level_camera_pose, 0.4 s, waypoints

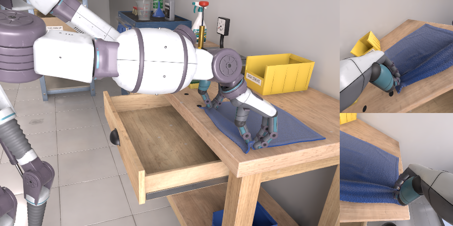R 241 423 721, 0 100 0, 100 0 1, 0, tips 23 53 149, 29 74 153, 5 70 152. L 158 423 969, 2 100 -1, -95 1 -32, 0, tips 24 -54 149, 30 -72 153, 6 -71 153. Camera 1324, 1 43 90, 100 -3 0
R560606430500600500600500501000t500500500i500500500m500500500 L540606492502600499405501468000t500500500i500500500m500500500

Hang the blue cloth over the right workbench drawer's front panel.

R556597429499600501600501500000t501519492i500482493m501494498 L536597491501600500405501468000t501481492i498519493m500508497
